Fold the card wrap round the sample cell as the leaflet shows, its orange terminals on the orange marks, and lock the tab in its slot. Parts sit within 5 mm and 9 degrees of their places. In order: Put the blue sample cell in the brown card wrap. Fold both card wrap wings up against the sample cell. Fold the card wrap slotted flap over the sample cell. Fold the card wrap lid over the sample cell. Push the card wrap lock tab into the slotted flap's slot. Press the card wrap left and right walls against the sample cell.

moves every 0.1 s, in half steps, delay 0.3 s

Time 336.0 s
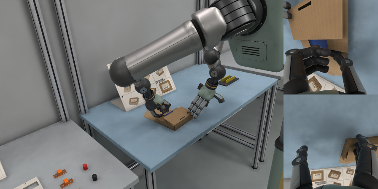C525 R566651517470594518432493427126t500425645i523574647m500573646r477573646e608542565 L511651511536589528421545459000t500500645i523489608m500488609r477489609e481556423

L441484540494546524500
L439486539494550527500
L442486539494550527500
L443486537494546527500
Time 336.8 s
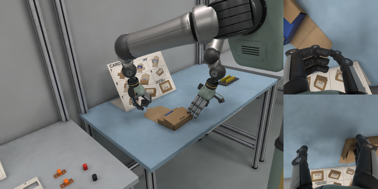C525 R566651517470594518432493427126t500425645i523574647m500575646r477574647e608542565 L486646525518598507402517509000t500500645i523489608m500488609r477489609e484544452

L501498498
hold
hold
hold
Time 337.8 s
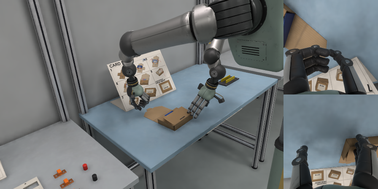C525 R566651517470594518432493427126t500425645i523574647m500575646r477574647e608542565 L485650529516599503403515519000t500500645i523489608m500488609r477489609e490545463

L510510499499500490500
L513502494500500493500
L516502494499500497500
L516500494t500502502
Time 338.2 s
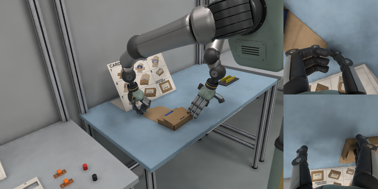C525 R566651517470594518432493427126t500425645i523574647m500574646r477574647e608542565 L486656529522598503404521519000t500499644i523489608m500488609r477489609e494549466

L513496494
L513494494
L512492496
L510486495
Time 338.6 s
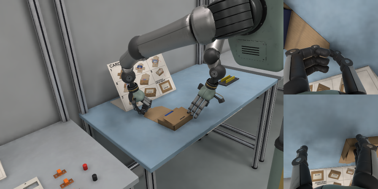C525 R566651517471594518432493427126t500425645i523574647m500574646r477574647e608542564 L488656528525597502405524519000t500499644i523489608m500488609r477489609e494549466

L512478493499500497500
Rr500496502 L512472493499502494500t500496498
L513468492497502493500
L515464488498500492500t500494497
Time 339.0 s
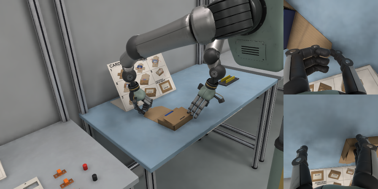C525 R566651517470594518432493427126t500425645i523574647m500574646r477574647e608542565 L489654528525597502405524519000t500504647i523489608m500488609r477489609e492548464

L517462485498500489500t500492496
L522462481498502489500t500491496
Rr500497501 L525460480498502489500t500490495
Rm500500501r500498500 L528462475498500489500t500489494e481476485
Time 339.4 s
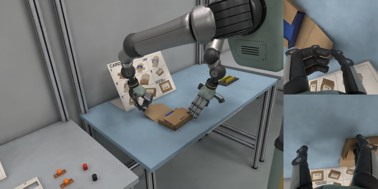C525 R566651517471594518432493427126t500425645i523574647m500574646r477573647e608542565 L490648527528596502406528519000t500506648i523489608m500488609r477489609e490545462

L532470473498500489500t500488494e483474479
Rr500499500 L531478475498500489500t500488494
L513490484498488492500
R501502503501504498500r500500499 L493502496499474497500
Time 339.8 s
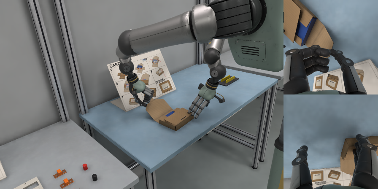C525 R566651517471594518433493427126t500425645i523574647m500574647r477572647e608542565 L494639522536593500408535519000t500503646i523489608m500488609r477489609e485539456

R503500502501506498500 L476512501502456501500
R505500503501508498500m500499500r500499500 L464516500503442502500
R506500502m500498500r500499501 L461520498503436502500t500505503
R506500502503504499500m500498500 L466526497501438498500t500507504
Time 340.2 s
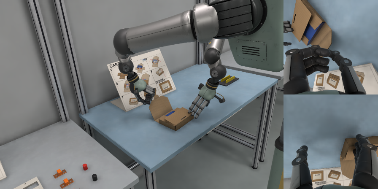C525 R566651517471594518432493427126t500425645i523574647m500575647r477573647e608542565 L495637520539592503408538511000t500494642i523489608m500488609r477489609e483540452

R507500504m500498500 L474538495497440493500
R507502504500502500500m500498500r500497502 L480548494495440490500
R506502506r500496502 L487542494495452490500
R504502505 L492530495497466493500
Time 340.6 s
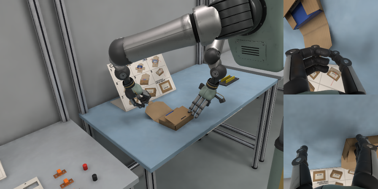C525 R567651517471594520430493429126t500425645i523574647m500575646r477576646e608543565 L486643521533592522415539465000t500497644i523489608m500488609r477489609e480548438

Rr500493503 L497514498499482497500
R503502502m500498501
Rr500492503 Lt500501500
Rr500492503 L504498500500500500500
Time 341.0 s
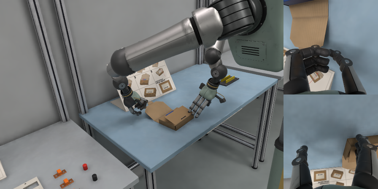C525 R568651518471594519429493429126t500425645i523574647m500575646r477577645e609543565 L483652520531591529433542439000t500499645i523489608m500488609r477489609e481554434

Rr500491504
Rm500497502
Rr500491503
Rr500491503
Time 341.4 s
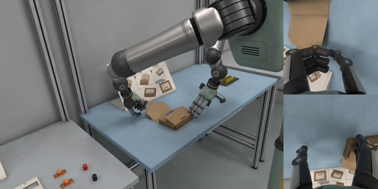C525 R568651518471594519429493429126t500425645i523574647m500575646r477576646e609543565 L483652520531591529434542438000t500500645i523489608m500488609r477489609e481554434

L504500500
R505500503501500498500 L516508505500498500500
R508498505501498498500 L528516511
R510498507501498498500r500493502 L532514516500498500500
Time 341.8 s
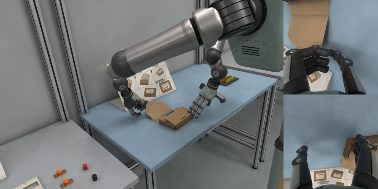C525 R568651518471594519430493429126t500425645i523574647m500574647r477574647e609543565 L483652520531591529434542438000t500500645i523489608m500488609r477489609e481554434

R508500505 L529508521
R505502503m500499500 L530502524
R503504502m500501499r500496501 L529496526
Rr500497501 L522488514505500496500e500496507
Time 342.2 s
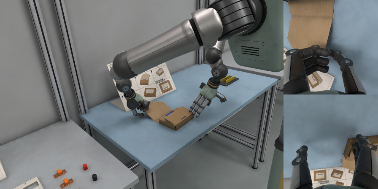C525 R569651519471594519431493428126t500424645i523574647m500573647r477571648e611542566 L488655522531590530435543437000t500500645i523489608m500488609r477489609e483557437

Rm500502499 L513480501511500490500
L510466485515500484500
Rr500497502 L515454476520500480500
L520444470520500480500
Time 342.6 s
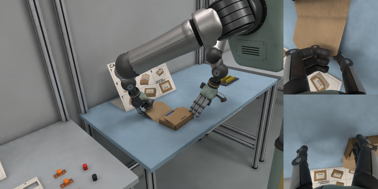C525 R569651519471594519431493428126t500425645i523574647m500573647r477572647e611542566 L493654527532589532436545438000t500500645i523489608m500488609r477489609e483556437

R503502499r500497501 L527442465516500482500
Rr500498501 L535446461513500487500
L541452455508500491500
L546460451
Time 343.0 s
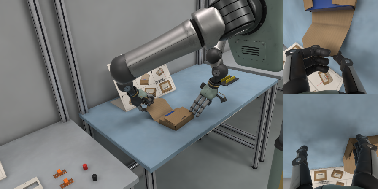C525 R569651519471594519430493428126t500425645i523574647m500574646r477572648e611542567 L496644522544579543443562445000t500500645i523489608m500488609r477489609e480555421

Rr500499500 L549470451
L551482447t500499500
L551488447
L543494456
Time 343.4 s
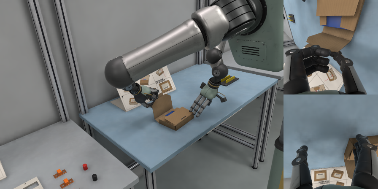C525 R569651519471594519430493429126t500425645i523574647m500574646r477573647e611542567 L505634512547574547447567448000t500500645i523489608m500488609r477489609e480552407

Rr500499500 L528498471
L514500485
hold
hold
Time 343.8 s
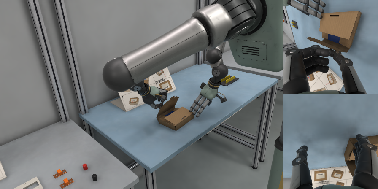C525 R569651519471594519430493429126t500425645i523574647m500574646r477573647e611542567 L513632503547574547447567448000t500500645i523489608m500488609r477489609e480551399

Rr500500501 Lt500501501
Rm500499501
hold
hold
Lt500501500
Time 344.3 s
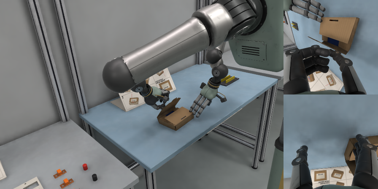C525 R569651519471594519430493429126t500425645i523574647m500575646r477574647e611542567 L515632501548574547447567448000t500499645i523489608m500488609r477489609e481550397

Rm500499500
Rr500500499 L502500501
Lt500502500
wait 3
L511504490499500502500
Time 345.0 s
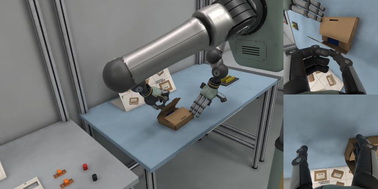C525 R569651519471594519430493429126t500425645i523574647m500574647r477574647e611542567 L515632501548574547447567448000t500499645i523489608m500488609r477489609e481551397

L519512479495500504500t500501501
L527524470493498507500
Rr500500501 L530532465492498509500e501498491
L526538471492500509500e502506501
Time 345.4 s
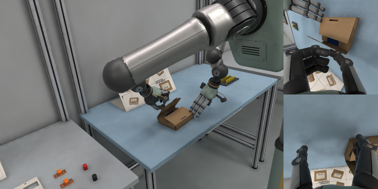C525 R569651519471594519430493429126t500425645i523574647m500574647r477574646e611542567 L516633500547575546446566448000t500500645i523489608m500488609r477489609e481551396

L515538484493500507500
L511530490495500504500
L506520494498500503500
L504510498
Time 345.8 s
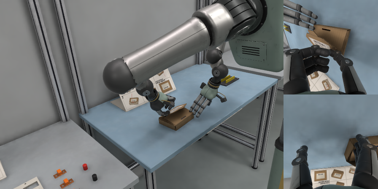C525 R569651519471594519430493429126t500425645i523574647m500574647r477574647e611542567 L520639494543580543443560444000t500500645i523489608m500488609r477489609e481551395

hold
hold
hold
hold
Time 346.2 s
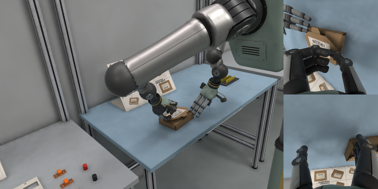C525 R569651519471594519430493429126t500425645i523574647m500574647r477574647e611542566 L521644493541582541442558443000t500500645i523489608m500488609r477489609e482553396

R503492499r500500499 Lt500502501
R504482500501498498500
R502470501499492497500
R496460502496482495500r500501500
R486456503492468490500
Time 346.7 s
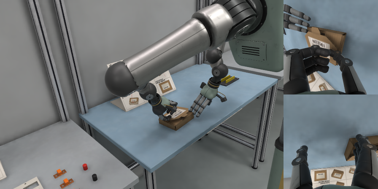C525 R570650519471594519431494428126t500425645i523574647m500574647r477573647e611541567 L521644493541582541442558443000t500500645i523489608m500488609r477489609e482553396

R477454502488456485500e514434519
R471456500486450484500
R467456500486446484500
R464468496487446487500
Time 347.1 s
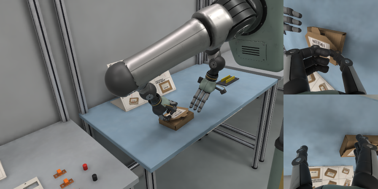C525 R567641520475597508448494415126t500425645i523574647m500574647r477575646e613531570 L521644493541582541442558443000t500500645i523489608m500488609r477489609e482553396

R458478492490446489500 Lt500503501
R450488485491446492500e456482479
R446494480492446495500e449486472
R445498479492444495500e442490465 Lt500502501
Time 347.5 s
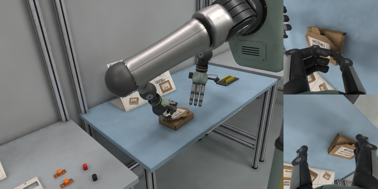C525 R558634518486599491485489402126t500425645i523574647m500574647r477574647e611522570 L521644493541582541442558443000t500500645i523489608m500488609r477489609e482553396

R446500480494444494500e436492459
R446498480493444496500e436494451
R448498478492444495500e435498446
R448498481493446496500e433494438
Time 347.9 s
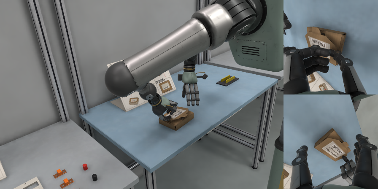C525 R546634514497598481525483405126t500425645i523574647m500574647r477574647e599519562 L521644493541582541442558443000t500500645i523489608m500488609r477489609e482553396

R451500480493450496500 Lt500501501
R462498485495460497500
R476498489497472498500e466508461
R489498495500486500500e484510477
